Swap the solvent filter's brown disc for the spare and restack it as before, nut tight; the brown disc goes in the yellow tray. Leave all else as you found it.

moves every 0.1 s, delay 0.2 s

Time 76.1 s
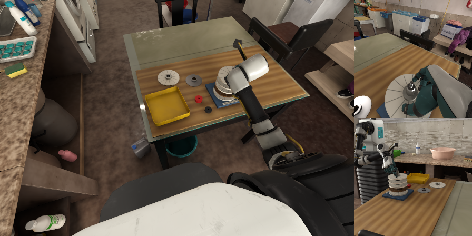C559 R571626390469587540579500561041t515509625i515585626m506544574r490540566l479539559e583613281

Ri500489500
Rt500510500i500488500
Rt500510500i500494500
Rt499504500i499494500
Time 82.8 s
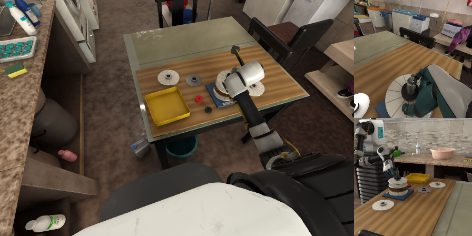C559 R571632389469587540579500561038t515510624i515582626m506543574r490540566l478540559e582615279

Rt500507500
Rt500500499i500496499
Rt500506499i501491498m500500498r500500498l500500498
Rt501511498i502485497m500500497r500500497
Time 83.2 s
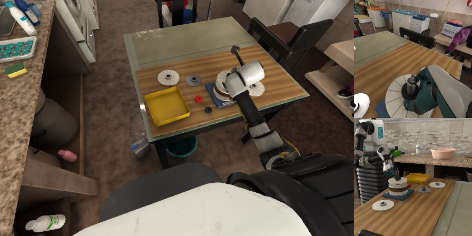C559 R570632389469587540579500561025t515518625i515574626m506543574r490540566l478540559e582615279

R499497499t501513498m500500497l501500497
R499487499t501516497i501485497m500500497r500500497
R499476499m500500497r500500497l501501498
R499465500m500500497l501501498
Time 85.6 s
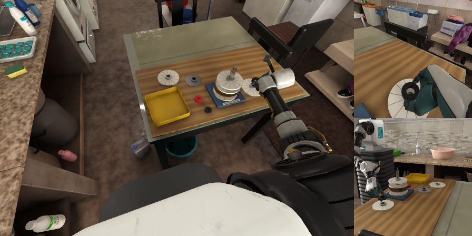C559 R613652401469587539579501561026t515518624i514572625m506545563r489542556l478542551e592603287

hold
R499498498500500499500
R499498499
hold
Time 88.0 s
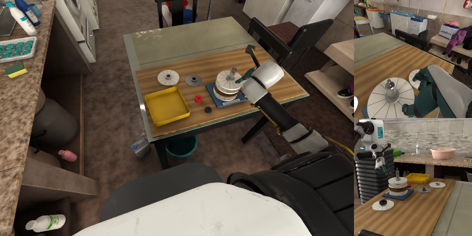C559 R581626382470587540579499561042t515508624i515585626m506544574r490540565l478539559e603600273

R484517516
R493513507
R498505501
hold
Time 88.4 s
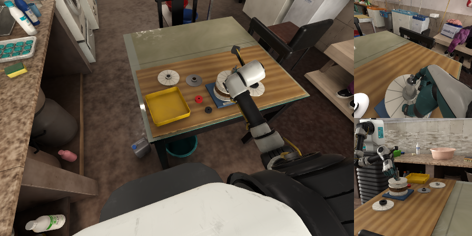C559 R571632389470587539579500561042t515508624i515585626m506544574r490540565l478539559e583615279

hold
hold
hold
hold
R499499500
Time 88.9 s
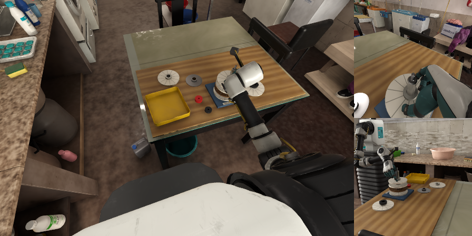C559 R570633390470587540579500561042t515508624i515585626m506544574r490540565l478539559e581616279

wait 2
Rt500502500i500498500
R500499500t500512500i500489500
hold
Rt500511500i500489500
Rt499509500
Rt499508500i500494500
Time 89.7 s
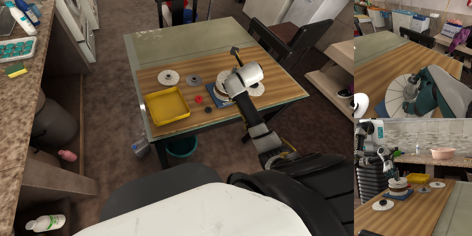C559 R571633390470587540579500561030t516515625i515577626m506544574r490540565l478539559e581616279

Rt499502500i500494500
Rt499501499i500495499
Rt500507498i501491498m500500498r500501498l501500498
Rt500513497i501487496m500500497r500500497
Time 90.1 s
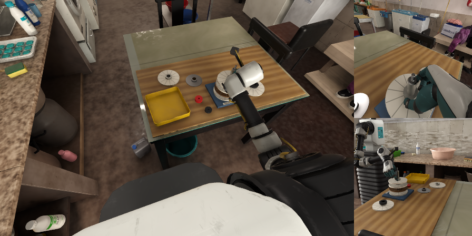C559 R571633390470587540579500561021t516521625i515570626m506544574r490540565l478539559e581616279

Rm500500497l501500497
R498489499t500515497i501486497m500500497r500500497
R499475499t500514497i502487497m500500497r500500497l501500497
R499460500t500509499i501492499m500500497
R499453499t500506499i501494499m500500497r500500497l500500498
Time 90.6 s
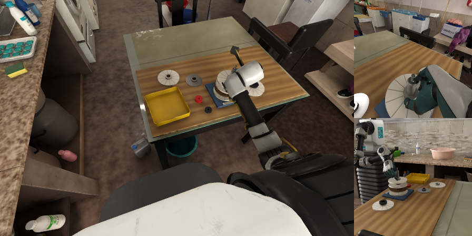C559 R570631390470587539579500561020t516522624i515569625m506544570r490540562l479539556e581616279

R499449499t501507499i501493499m500500497r500501498l500501498
R499449499t501509498i501491498m500500497r500501498
R504454501t501511498i501489497m500500497r500501498l500501498
R511464503t501512498i501488497m500501498
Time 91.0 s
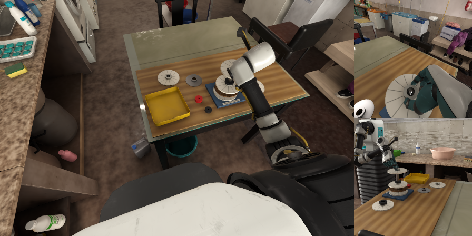C559 R571613390470587540579500561020t515522624i515569626m507544566r490540559l479540554e585610285

R525478507t501513497i502487496m500501498r500501499
R539493510t501515497i502486497r499501499l500501499
R547509511
R547521511r500501499l500501499
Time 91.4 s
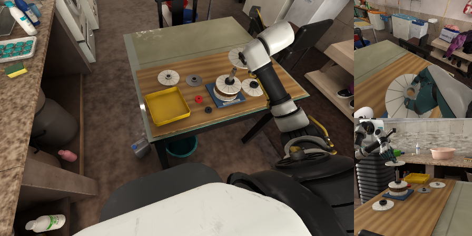C559 R578601392470587540579500561020t516522624i515568625m507545563r490541557l479541552e593601290

R543532511t501514497r500502499
R537539510
R531544508
R528548507
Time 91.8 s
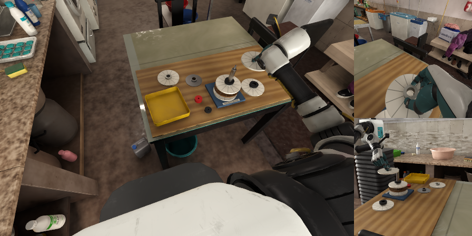C559 R596611397470587539579500561020t516522624i515569626m507545563r490543556l478542551e606589285

R525550506
R524552505
R520551504
R516548503
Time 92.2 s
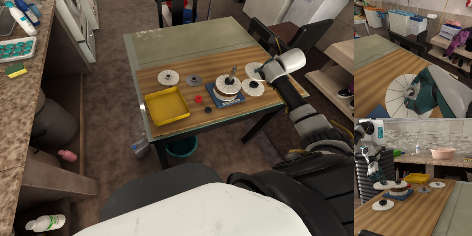C559 R606628400470587539579500561020t516522624i515569626m507545563r490543556l478542551e602595284

R509540502
R503530500
R499517499
hold
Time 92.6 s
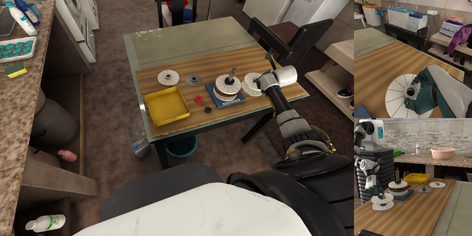C559 R614648401469587539579500561020t516522624i515569626m507545563r490543556l478542551e594602286

R498500499500500500500
hold
hold
R499499499500501500500t500509498i501491498
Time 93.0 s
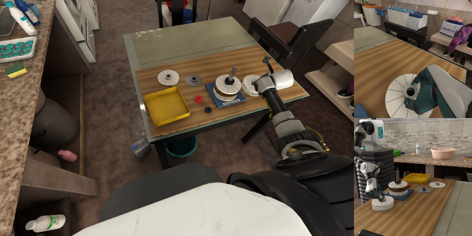C559 R614652402470587539579500561020t516522624i515569626m507545563r490543556l478542551e591604287

R499499499500502500500t500502500i500498500
R499497498500502500500t500498500i500502500
R499495498t500496500i500504500
R499489499t500494500i500508500m500500501r500499501l500500501
R497481499t500486500i500516500m500499505r500498504l500498504
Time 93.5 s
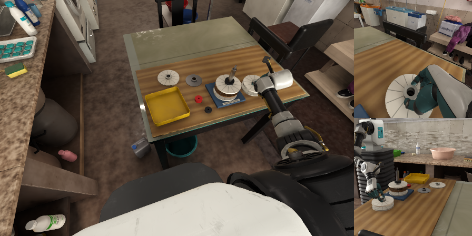C559 R613651402470587540580500560022t515521624i515570626m507545563r490543556l478542551e591604287

R490471494t500490500i500513500m500499506r500499503l500499503
R481464487m500500506r500498506l501498505
R471461481500499500500i500501500m500500506r500499504l500500503
R462464476m500500505l500500503
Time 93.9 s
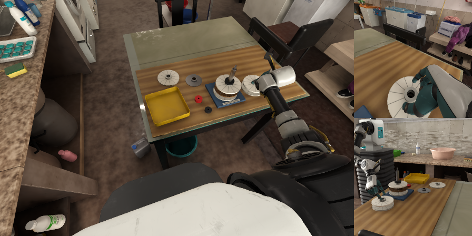C559 R612645401470587540581500559040t515509625i515584626m507544567r490541559l478540554e595602285

R457468473500498500500r500500502l500500502
R455473472m500500502r500500502
R453481471r500500502
R453491472r500500502l501500501
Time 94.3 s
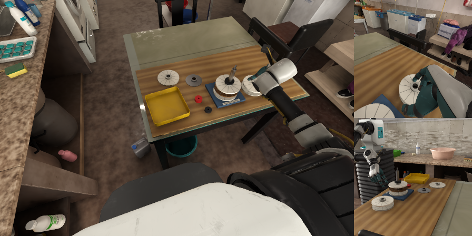C559 R601633394471587540580499560042t515508624i515585626m507544573r490540563l478540557e605596277

R460505479
R469516491
R473520510l500499501
R473519524
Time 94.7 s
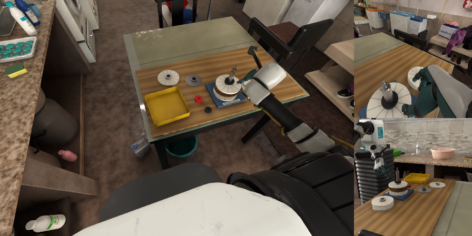C559 R582628382470587540580499560042t515508624i515585626m507544574r490540565l479540559e604599272

R477518524
R485518515
R495511505
hold
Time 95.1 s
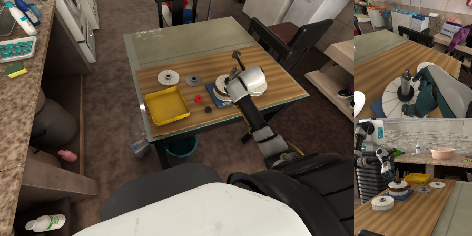C559 R572635387470587540579500561042t515508624i515585626m507544574r490540566l478539560e582616277

R500498499
hold
hold
hold
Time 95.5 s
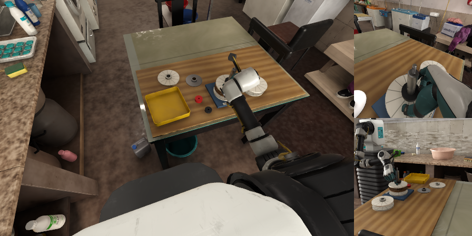C559 R571639390470587540579500561042t515508624i515585626m507544574r490540566l478539560e579618277

Rt499506500i500496499
Rt499512500i500490499
Rt500512500i500489500
Rt500510500i500489500
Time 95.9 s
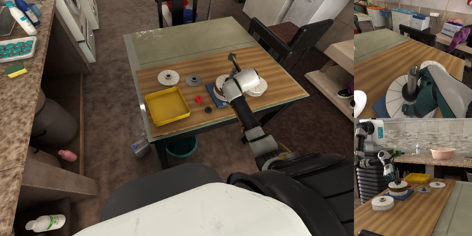C559 R570639390470587540579500561040t515509624i515584626m507544574r490540566l478539560e579618277

Rt500499500i500495500
Rt501500500i501498500
Rt501506499i501493499m500500498r500500499l501501498
Rt501513498i501488498m500500497r500500497
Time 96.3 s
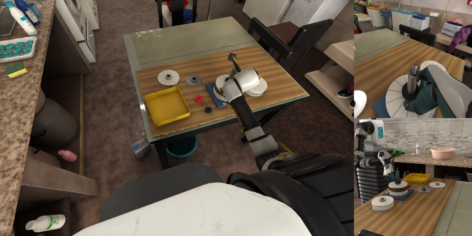C559 R570639390470587540579500561027t515517625i515574625m507544574r490540566l478539560e579618277

R499496499t500514497i501487497m500500497l501500497
R499487499t501516497i502485497m500500497r500500497l501500497
R499476499i502485497m500500497r500500497
R500466500m500500497r500500497l500500498
R500461500m500500497r500500497l500500498
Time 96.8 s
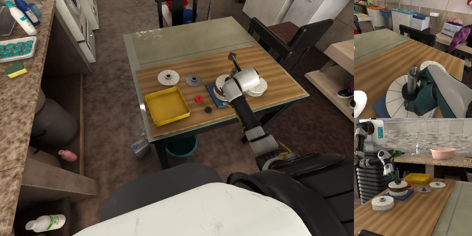C559 R570638390470587540579500561025t515519624i515573625m507544571r490540563l479539557e579617278

R499457499
R499457499m500500497r500501497l500501498
R499457499
R500459500m500500497l500501498
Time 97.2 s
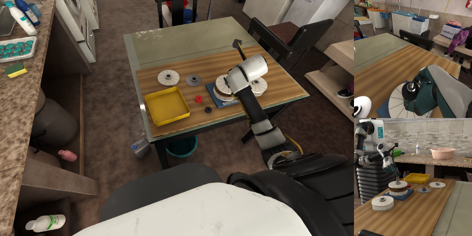C559 R571624390470587540580500561025t515518624i515573625m507544567r490540559l479539554e583613282

R505467501
R512478503m500501498r499501499l500501499
R525494507
R536509509500499500500
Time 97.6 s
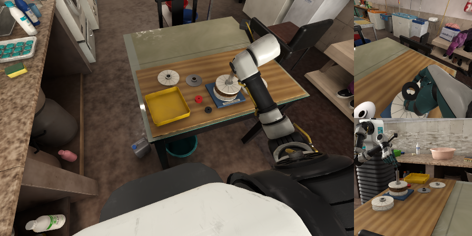C559 R571608390470587540580500561025t515518624i515573625m507544564r490541557l479541552e588607288

R543519510r500501499l500501499
R544523511
R542526511
R540529510
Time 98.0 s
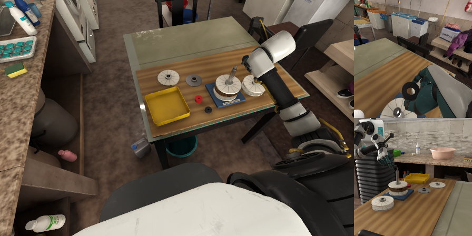C559 R584610393470587539579500561025t515518624i515573625m507545563r490542557l478542551e600597285

R537533510
R535537509
R530541508
R526543506
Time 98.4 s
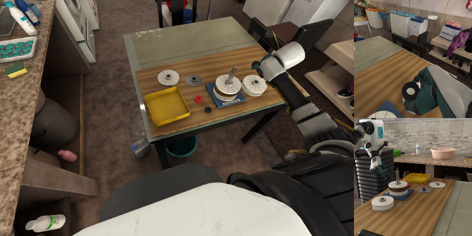C559 R601623398469587539579500562025t515519624i515573625m507545563r490542556l478542551e604594283

R518543504
R511541502
R503532501
R500524499
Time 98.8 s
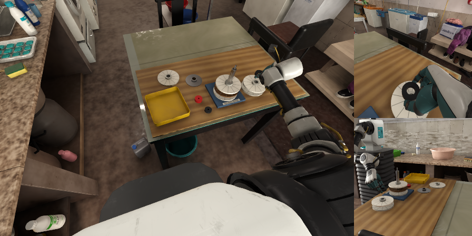C559 R611638401469587539579500562025t515519624i515573625m507545563r490542556l478542551e597599285

R498511499
hold
hold
hold
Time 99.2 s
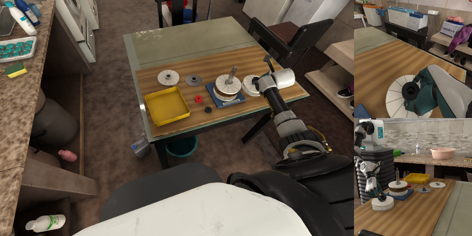C559 R613651401469587539579500562025t515518624i515573625m507545563r490542556l478542551e592604287

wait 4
R499498499500501500500t501508499i501492499
R499497498500502500500t500499500i500499500
R499496498500502500500t500498500i500502500
R499494499t500496500i500504500
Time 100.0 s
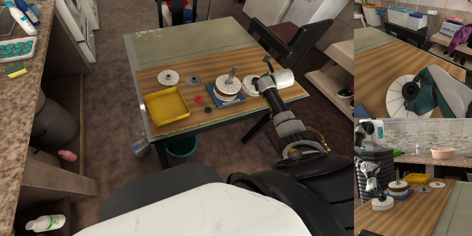C559 R613651402470587540579500561026t515518624i515573626m507545563r490542556l478542551e592604287

R499489499t500491500i500512500m500499503r500499502l500499501
R498482498t500490500i500511500m500499507r500497503l501497503
R490477493t500494500m500498507r500498506l501498506
R480474487i500502500m500499507r500499504l500499503
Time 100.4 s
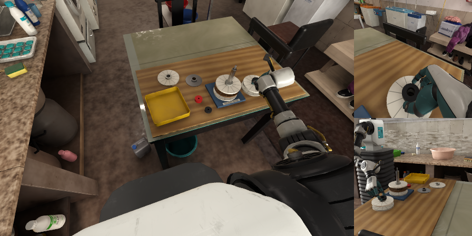C559 R613648401470587540580500560036t515512624i515581626m507544564r490542557l478542551e592603287

R466477478m500500505r500500503l500500502
R456481472500499500500r500500502l500500502
R450485468r500500502
R449486468500498501500r500500502
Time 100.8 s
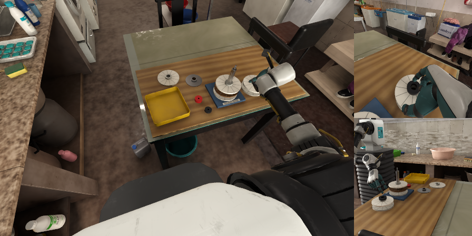C559 R604639395471587540580499559042t515508624i515585626m507543573r490540562l478540555e599601280

R450488472r500500502l500500502
R452491479r500500502
R456498499r500500502
R462506518l501500501
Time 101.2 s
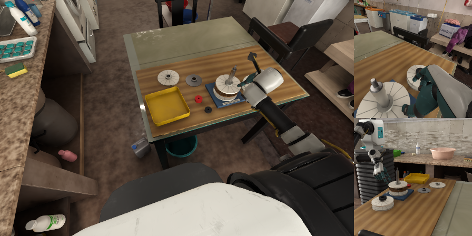C559 R584634384470586540579499561042t515508624i515585626m507544574r490540564l478540558e602602272

R472514522499499500500
R484517515
R494512506
hold
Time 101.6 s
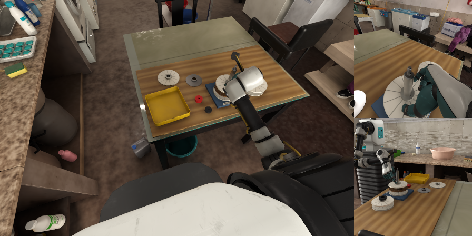C559 R572637388469587539579500561042t515508624i515585626m507544574r490540566l479540559e583616276

Rt500501500
Rt500504500i500498500
Rt500508500i500493500m500500498r500501498l500500498
Rt501513499i501488499m500500497r500500497
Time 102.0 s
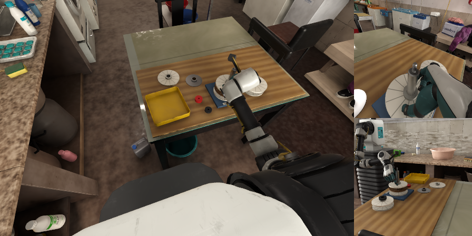C559 R570640390469587539579500561042t515508624i515585626m507544574r490540566l479540559e579618277

Rt500515499i501486499m500500497l501500497
R499492499t500515498i501486498m500500497r500500497
R499479499t500513498i501488498m500500497r500500497l501500498
R499464500t501512498i501489498m500500497l500500498
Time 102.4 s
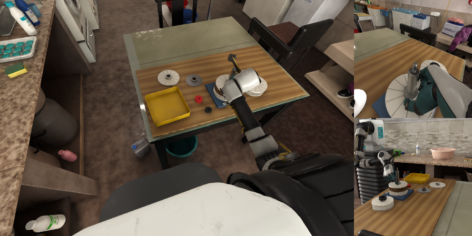C559 R570640389469587539579500561021t516522624i516572625m507544571r490540563l479540557e579618277

R500456500i501488498m500500497r500500497l500500498
R499453500t501512498m500500497l500500498
R499451499t501513497i501488497m500500497r500501497l500501498
R499452499t501514497m500500497l500501498
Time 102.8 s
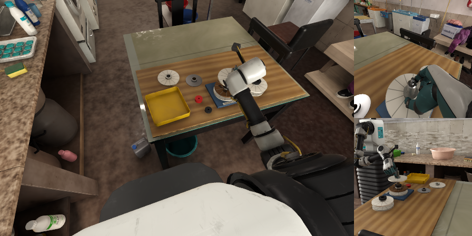C559 R570627390469587539579500561019t515523624i516570625m507544567r490540560l479540554e582615280

R499451499m500501498r500501498l500501498
R502458502
R508468505
R517483511m500501499r499501499l500501499
